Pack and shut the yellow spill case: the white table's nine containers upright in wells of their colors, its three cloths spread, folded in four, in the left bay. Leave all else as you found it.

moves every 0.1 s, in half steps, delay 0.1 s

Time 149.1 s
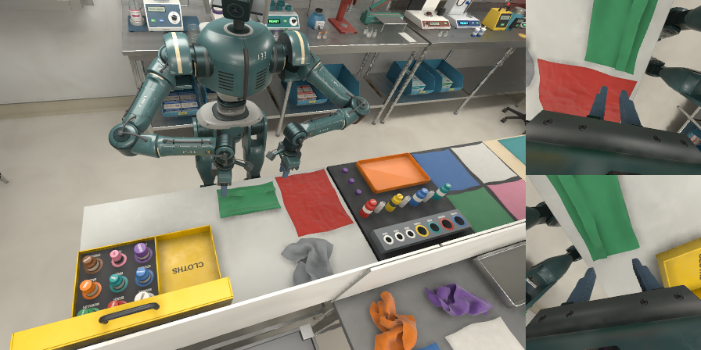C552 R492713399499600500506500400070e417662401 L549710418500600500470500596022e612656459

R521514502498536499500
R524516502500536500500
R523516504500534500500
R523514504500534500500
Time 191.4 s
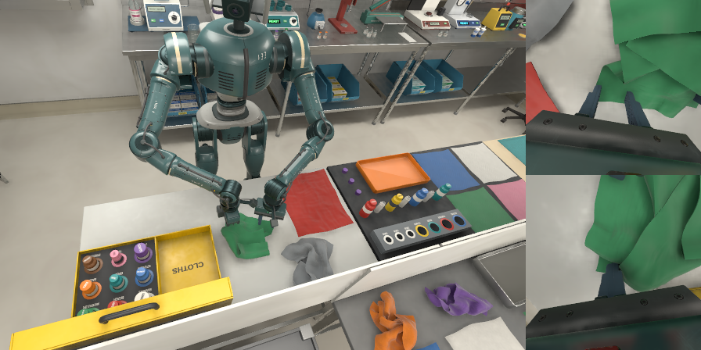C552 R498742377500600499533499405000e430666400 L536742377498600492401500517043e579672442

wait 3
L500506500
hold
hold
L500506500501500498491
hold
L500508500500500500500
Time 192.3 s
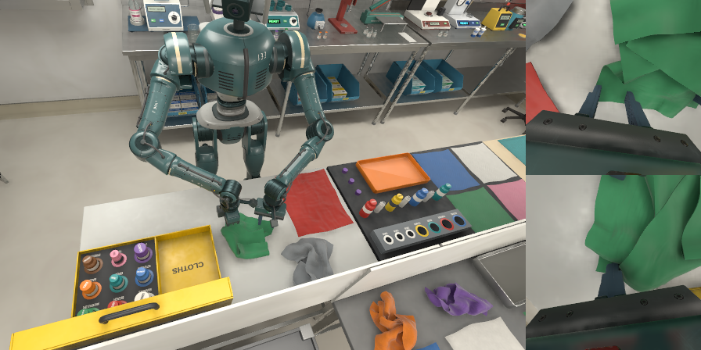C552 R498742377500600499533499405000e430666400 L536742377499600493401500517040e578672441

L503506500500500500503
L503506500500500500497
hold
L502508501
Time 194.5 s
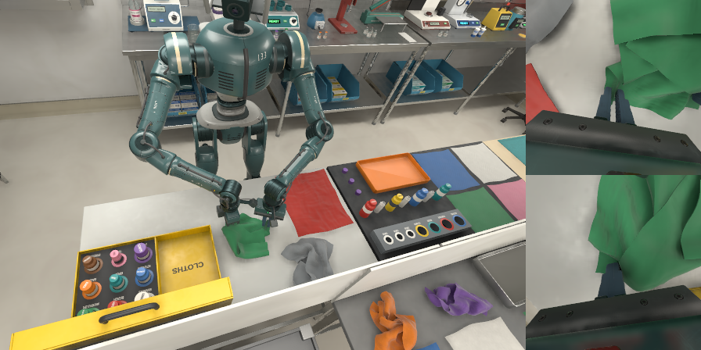C552 R498742377500600499533499405000e430666400 L536742377499600492402500518009e578672441

L502508501
L499508502502500501504
hold
L500508503501500498495
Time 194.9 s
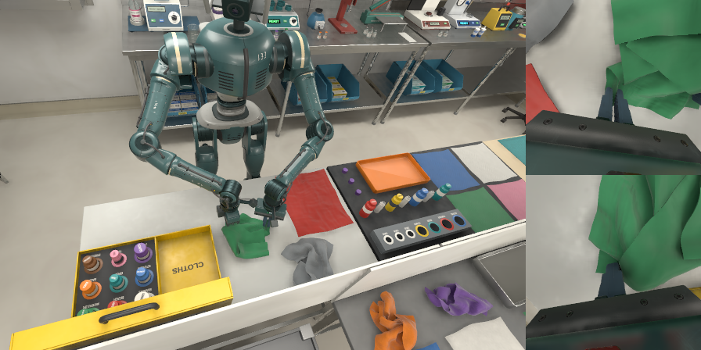C552 R498742377500600499533499405000e430666400 L536742377498600492402499518006e578672442

hold
hold
L499506502
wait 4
L502496504
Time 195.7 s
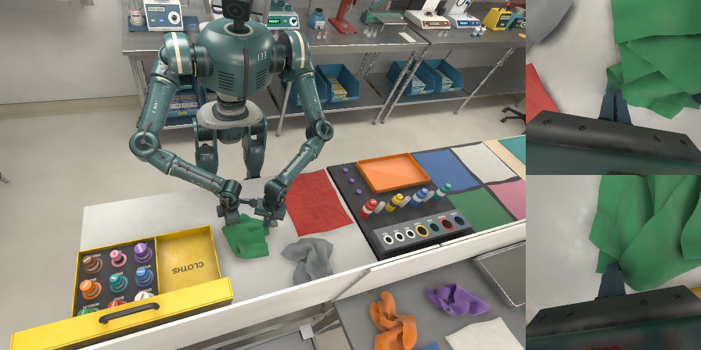C552 R498742377500600499533499405000e430666400 L536742377499600493402500518002e578672441

L506490508
L509480511499498502500
L513474516
L514474520500494500500
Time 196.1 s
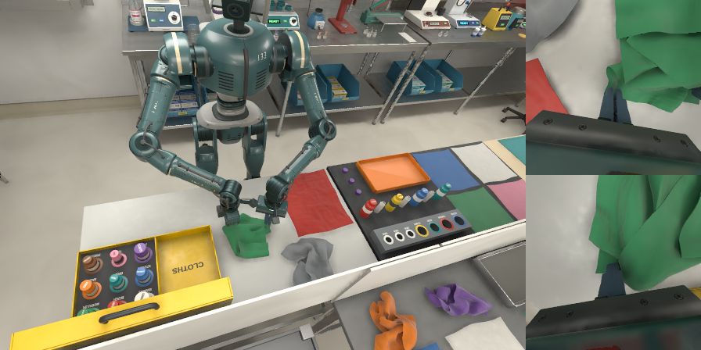C552 R498742377500600499533499405000e430666400 L537739379498600492401500517002e581671443

L517478523502488501500
L521484525503482500500
L521488528503476500500
L521490531503474500500
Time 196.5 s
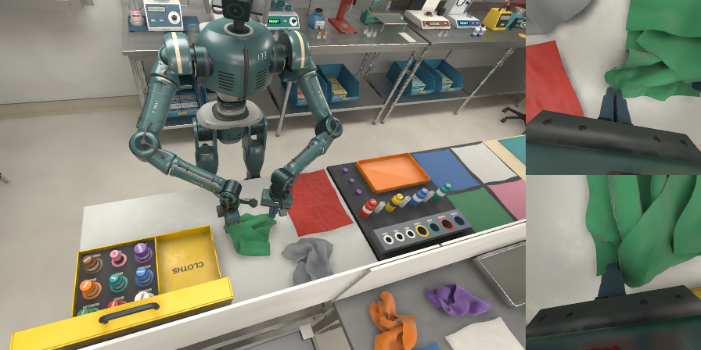C552 R498742377500600499533499405000e430666400 L541735384499600493400499507002e588671446

L523490532503474500500
L523490532503476500500
R497506500 L522490529501476498500
L520492522501480498500
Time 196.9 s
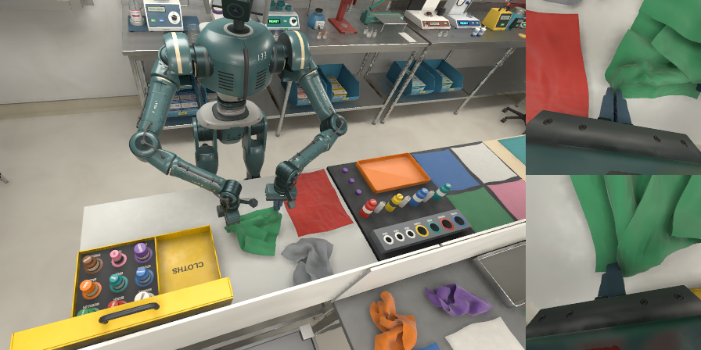C552 R498742377500600499533499406000e430666400 L546732391499600494401499488002e594672451

L513494516503488500500
L506498508503494500500
hold
hold
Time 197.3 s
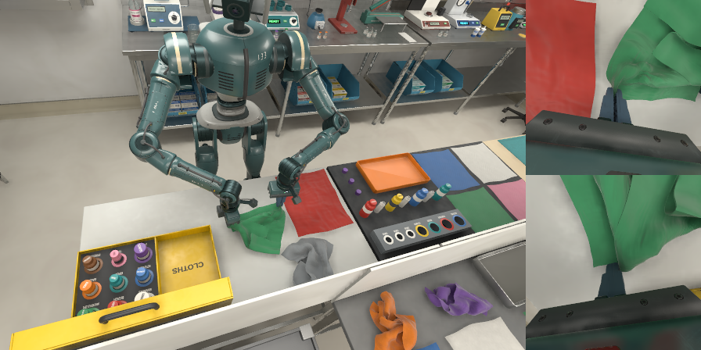C552 R498742377500600500533500405000e430666400 L548731394500600495402499480002e597672453

hold
L501504498497500503500
L500510500495500509500
L498516499496500515500
R497502500 L498520499496500520500
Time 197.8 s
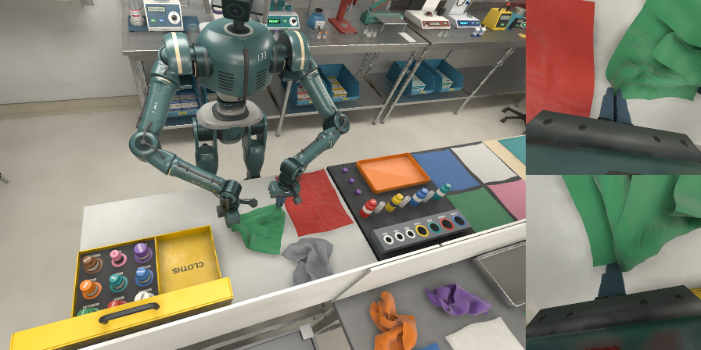C552 R498742377500600500533500405000e430666400 L548733394496600493402494480002e598673455

R499488502 L496520499493500523500
R502474501500504500500 L496522499492500522500
R504474501500516500500 L496520499492500522500e516508527
R505488504500530500540 L497520500493500523500
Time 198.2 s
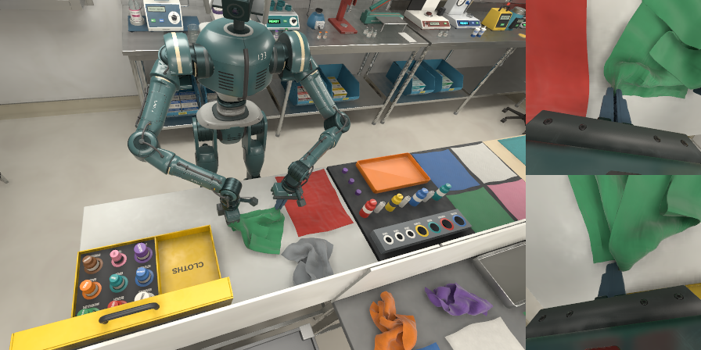C552 R498739377500600500530500405000e429665399 L547737394480597488404478481002e600676461

R508496506500536500540 L497514500494500519500
R508498506500536500540 L497510500497500510500
R508498506500536500535 L498504499499500504500
R508498506500536500500
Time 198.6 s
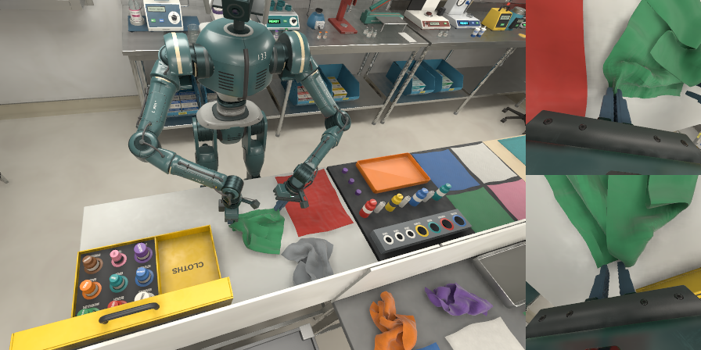C552 R500737378500600500504500400021e430666400 L547740394470594485407467482002e603677465

R508496506500536500500
R508496506499536502500
R508498506499536502500
R509498508500534500500
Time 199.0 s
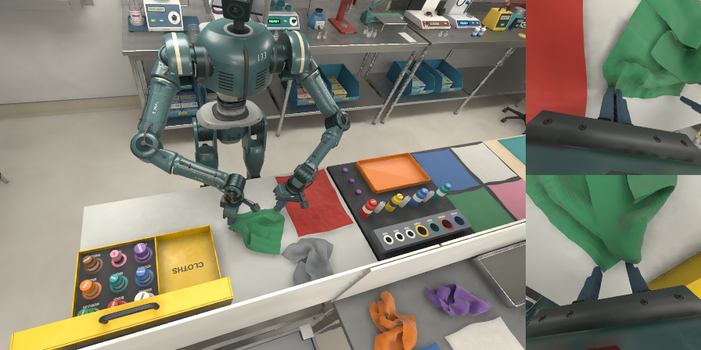C552 R501737380499600499477499403043e431668400 L547740394469594485407467482002e603677465

R508498506500534500500e504502501
R506498505500536500500e506500500
R506498505500536500500
R506500505498536499500
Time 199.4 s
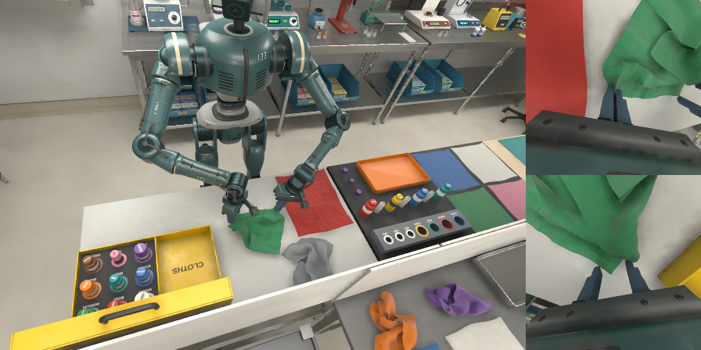C552 R503736381499600500452500412043e432668401 L547740394469594485407467482002e602677465

R506500505498536499500
R506500505497536497500
R506500505497536497500
R507500504496534499500
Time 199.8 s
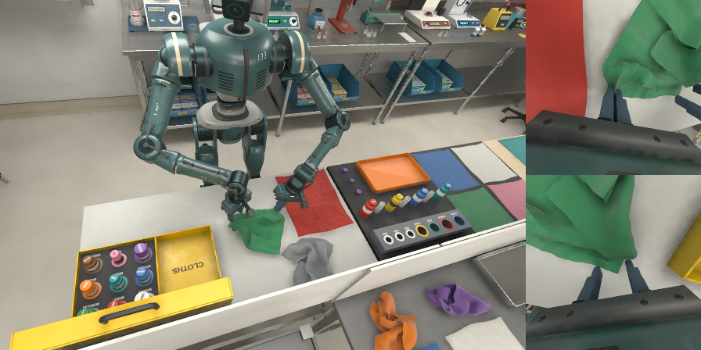C552 R504736382501600498430499428043e432670402 L547740394469594485407467482002e602677465

R507502504496534499500
R506502505497536497500
R506502505497536497500
R506502502497536497500
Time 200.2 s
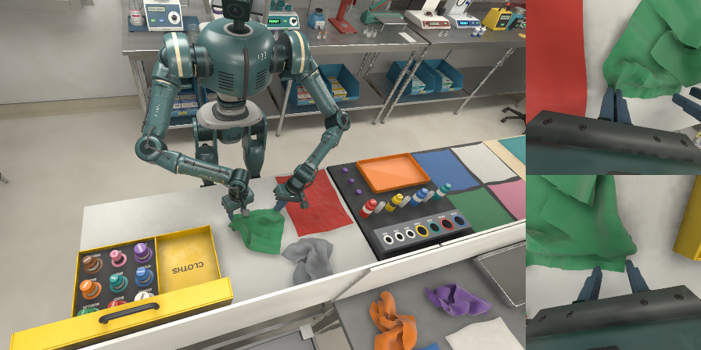C552 R506736383501600496414499450043e432673403 L547740394469594485407467482002e602677465

R505502504497536497500
R505502504496534499500
R503500503497526500500
R502500501498516499500e501500498
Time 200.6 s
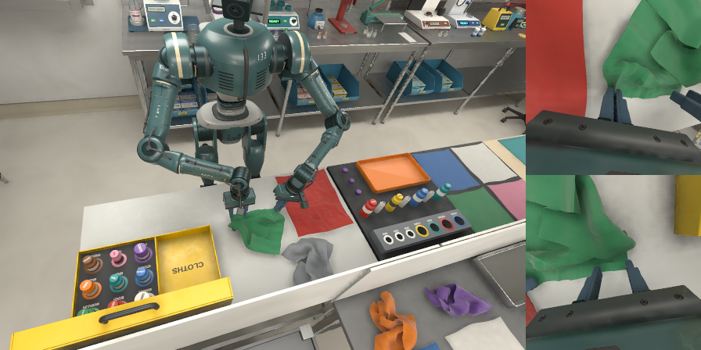C552 R507737384501600493404499473043e433675405 L547740394469594485407467482002e602677465

R502500501498508499500
hold
L500500500
hold
R500502500
R501506498 L494502500
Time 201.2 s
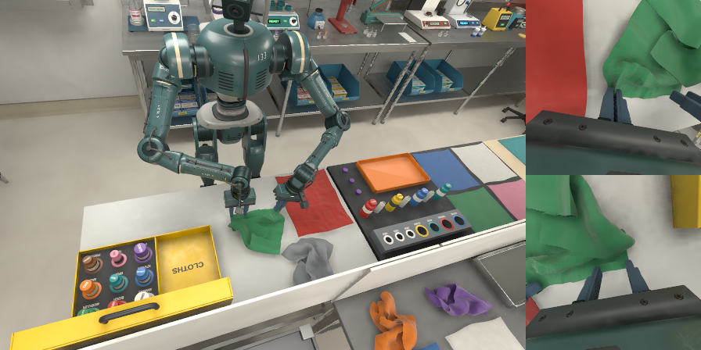C552 R507737384501600492402499479043e433675405 L547740394469594485407467482002e602677465

R501508498 L490502499500500503500
R504512498 L486502498
R506516500501500498500 L484502497
R506514500 L487502497
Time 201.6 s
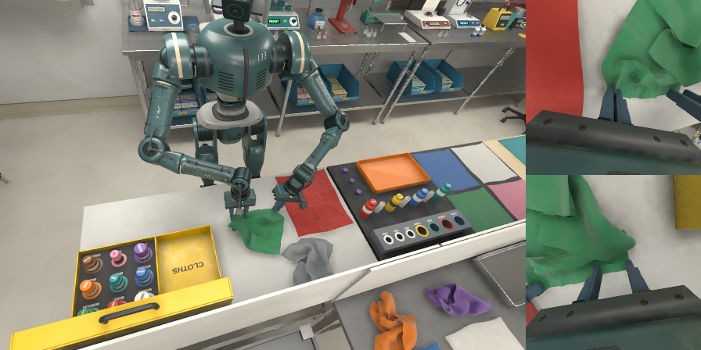C552 R507738384501600492402499479043e434676405 L545740394468594485408466482002e602678465

R504508498 L491502498
R501504498
hold
hold
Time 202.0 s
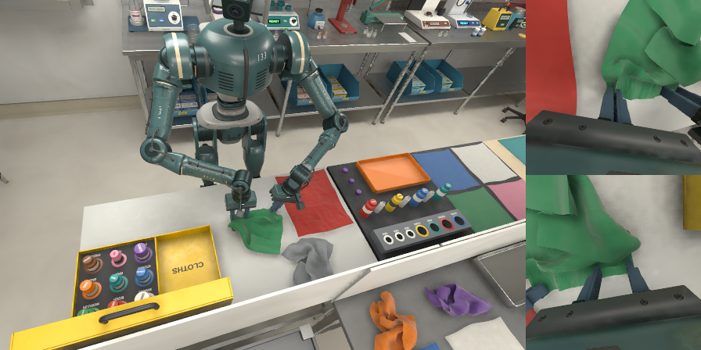C552 R508741384502600493402500478043e435677405 L543740393468594485408466482002e600678464

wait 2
R500502500
R500506500
R500508500
R501506498
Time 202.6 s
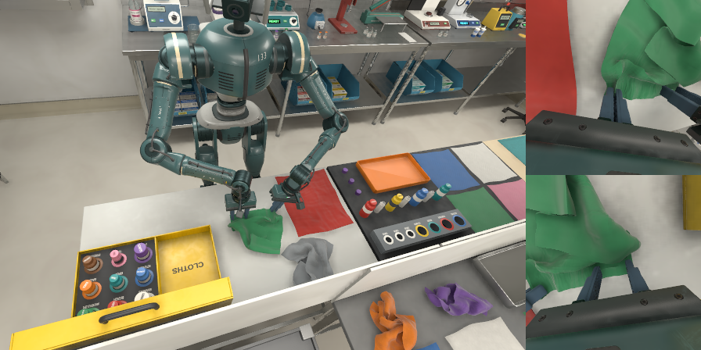C552 R508741383502600492402500479043e435677406 L543740393468594485408466482002e600678464

R501506498
R500508500
hold
hold
hold
